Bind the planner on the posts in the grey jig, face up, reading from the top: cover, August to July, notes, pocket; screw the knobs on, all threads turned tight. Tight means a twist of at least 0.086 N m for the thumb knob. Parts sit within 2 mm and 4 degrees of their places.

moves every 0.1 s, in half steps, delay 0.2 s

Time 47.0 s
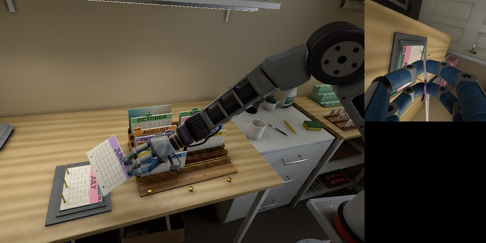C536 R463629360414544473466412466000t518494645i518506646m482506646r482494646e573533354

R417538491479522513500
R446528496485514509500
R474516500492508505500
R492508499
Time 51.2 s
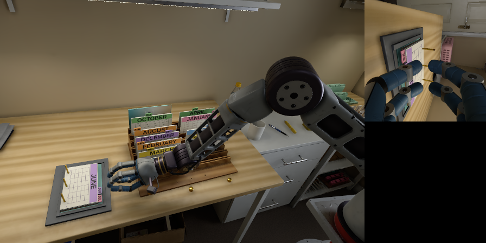C536 R464637361410537478468408478009t518488646i518513646m482513646r482488646e569540355

R610442531541464477500
R609450543543462477500r500499500
R606458557545460477500
R603466569545460477500
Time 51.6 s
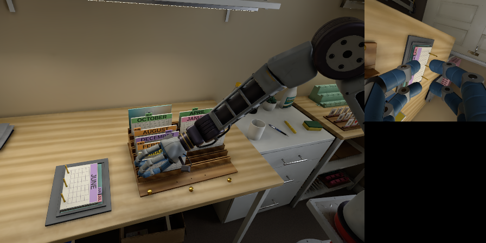C536 R485627366422556471465423447012t518486647i518514647m482513646r482487646e588520357

R598474580545460477500
R594482584543460479500
R592486588543462479500
R590486590543462477500
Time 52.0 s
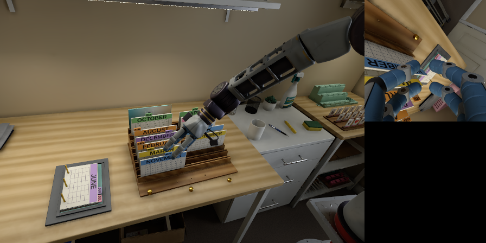C536 R507622382441576472475450417012t518486647i518514647m482513646r482486646e602511360

R588484590543462477500
R588484590544462475500
R590484590544462475500
R588490590542462473500
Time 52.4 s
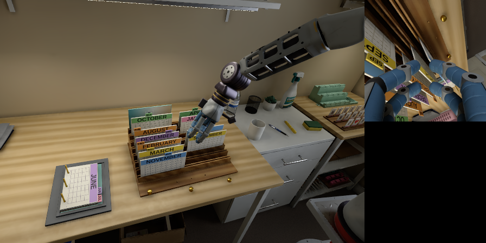C536 R527619402460591485496482402012t518486647i518514647m482513646r482486646e610507361

R582494587540462473500
R574500581536466476500
R556504562529474482500
R535508542519482487500
